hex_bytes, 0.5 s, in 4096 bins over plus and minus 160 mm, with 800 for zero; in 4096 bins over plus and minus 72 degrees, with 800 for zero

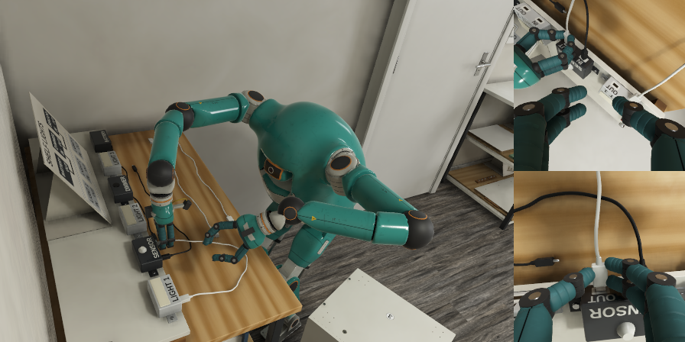R -158 915 898, 4 100 -6, 46 -7 -89, 11, tips 0 -14 144, 12 14 146, -12 14 146. L -8 830 803, -79 61 -7, 51 60 -61, 29, tips 0 24 145, 12 -22 147, -12 -23 147. Base. Camera 985, 7 57 82, 99 -13 0

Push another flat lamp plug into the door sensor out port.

7A87F980B8037F77F9FF38007FE80D8007FF7F38007F27F2800800800800800800C55800800800800800800800800800800800800
